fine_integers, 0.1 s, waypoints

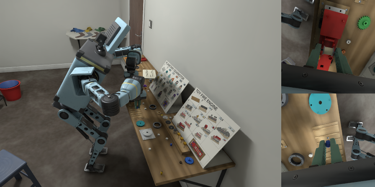R 413 -261 91, 0 -1 -100, -97 -25 0, 12. L 359 8 119, 0 0 -100, 97 26 0, 33. Base. Camera 391 -1376 871, 3 86 -51, 100 -2 4
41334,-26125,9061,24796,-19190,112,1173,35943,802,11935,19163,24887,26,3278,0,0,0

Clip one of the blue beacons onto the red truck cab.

40797,-23815,8762,24752,-19271,52,37,35942,836,11945,19189,24915,54,2405,69,51,-9
